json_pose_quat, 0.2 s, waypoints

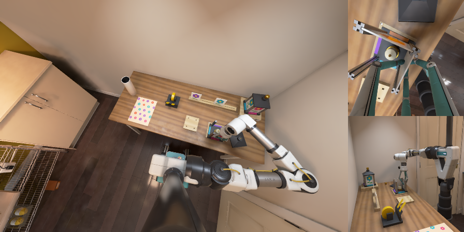R 298 -311 933, 0 -1 -100, -98 19 0, 0, tips 0 -10 199, 5 1 199, -4 3 199. Base. Camera 52 0 1871, 35 7 -93, 19 -98 -1
{"arm": {"position": [0.298, -0.311, 0.933], "rotation": [0.001, 0.636, -0.772, 0.004], "gripper": 0.000, "thumb": [0.000, -0.010, 0.199], "index": [0.005, 0.001, 0.199], "middle": [-0.004, 0.003, 0.199]}, "base": [0.000, 0.000, 0.000]}

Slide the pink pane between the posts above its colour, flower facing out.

{"arm": {"position": [0.298, -0.310, 0.931], "rotation": [0.000, 0.636, -0.772, 0.004], "thumb": [0.000, -0.009, 0.199], "index": [0.004, 0.000, 0.199], "middle": [-0.003, 0.002, 0.199]}}
